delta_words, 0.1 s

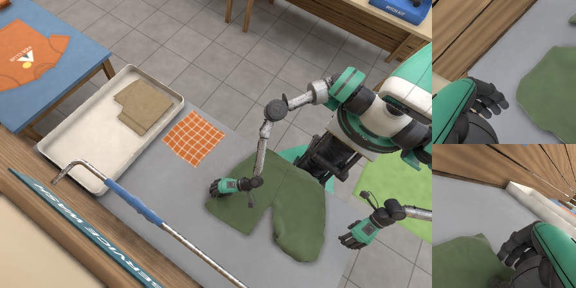R 75 1207 261, -38 91 -14, -92 -37 8, 25, tips 15 27 124, 21 67 125, 4 66 125, -13 68 122, -28 69 109. L 613 1070 79, -4 100 -4, 72 6 69, 51, tips 15 -14 125, 21 -80 125, 4 -80 126, -13 -81 122, -28 -83 109. Base. Camera 1234, 5 91 41, 100 -6 0

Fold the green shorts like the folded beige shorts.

R open 6t500497500i500503500m500504500r500503500l500503500 L right 0 open 1t500500500i500500500m500501500r500500500l500500500 B500500500
